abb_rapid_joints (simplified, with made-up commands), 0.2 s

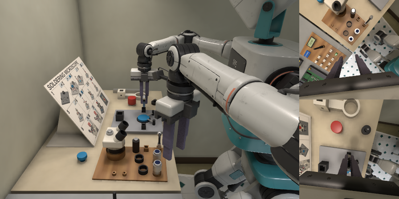R joints 94 40 -97 93 -87 87 133, 494 -201 81, -1 0 -100, -99 -17 1, 11. L joints 117 66 -101 130 -73 94 28, 330 260 168, 0 0 -100, -57 -82 0, 50. Torso joints 277. Base. Camera 344 713 535, 12 -89 -43, -99 -15 3
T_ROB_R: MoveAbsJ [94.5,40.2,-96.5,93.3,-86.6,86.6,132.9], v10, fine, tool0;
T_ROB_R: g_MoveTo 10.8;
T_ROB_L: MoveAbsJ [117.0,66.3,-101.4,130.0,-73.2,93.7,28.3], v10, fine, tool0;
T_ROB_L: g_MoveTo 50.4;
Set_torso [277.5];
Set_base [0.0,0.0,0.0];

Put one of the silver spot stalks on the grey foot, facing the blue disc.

T_ROB_R: MoveAbsJ [94.0,40.5,-96.6,93.6,-87.1,85.8,133.1], v30, fine, tool0;
T_ROB_R: g_MoveTo 0.2;
Set_base [0.2,-0.1,0.0];
